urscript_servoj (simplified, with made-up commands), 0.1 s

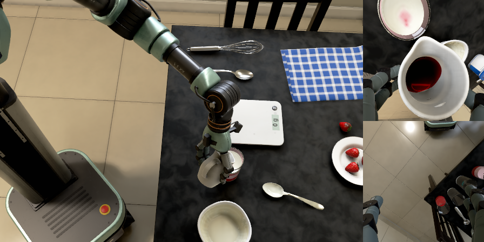R joints 55 0 57 0 -112 -90, 657 -237 402, 0 0 -100, 0 100 0, 126, tips 0 -75 146, 12 74 147, -12 74 147. L joints -1 35 82 -122 66 -20, 477 389 166, 31 -33 -89, 93 -9 36, 65, tips 0 42 146, 12 -40 147, -12 -40 147. Torso joints 918. Camera 699 64 1182, -34 31 -89, 67 74 0
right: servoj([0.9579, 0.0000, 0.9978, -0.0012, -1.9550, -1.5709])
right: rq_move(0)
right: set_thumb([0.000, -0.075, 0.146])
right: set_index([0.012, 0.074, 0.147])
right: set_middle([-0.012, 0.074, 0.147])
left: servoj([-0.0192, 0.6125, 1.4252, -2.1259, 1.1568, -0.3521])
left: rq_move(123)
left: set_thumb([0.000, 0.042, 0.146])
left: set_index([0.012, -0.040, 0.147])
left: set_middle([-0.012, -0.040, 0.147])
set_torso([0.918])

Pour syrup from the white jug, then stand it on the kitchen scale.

right: servoj([0.9569, 0.0003, 0.9997, -0.0008, -1.9556, -1.5711])
left: servoj([-0.0185, 0.6167, 1.4302, -2.1334, 1.1640, -0.3544])
left: rq_move(153)
left: set_thumb([0.000, 0.018, 0.141])
left: set_index([0.012, -0.020, 0.143])
left: set_middle([-0.012, -0.019, 0.143])
